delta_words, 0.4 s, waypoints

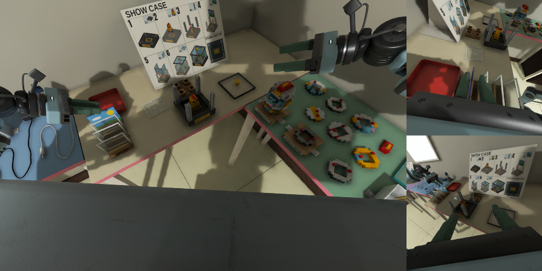R 224 274 413, -83 41 37, 41 0 91, 80. L -368 411 346, 69 59 41, 52 -2 -85, 21. Base. Head 3 60. Camera 525, 0 87 50, 100 0 0

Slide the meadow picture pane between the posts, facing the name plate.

R right 0 tipaway 0 L right 4 down 37 away 3 tipnear 2 ccw 1 tipright 1 B500500500 E501500
